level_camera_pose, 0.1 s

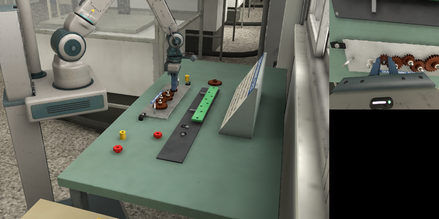R 42 584 1466, -1 100 0, -17 0 -99, 21. Base. Camera 632, 0 43 90, 100 0 0
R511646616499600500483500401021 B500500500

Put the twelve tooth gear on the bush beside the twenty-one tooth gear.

R511647616499600500483500401001
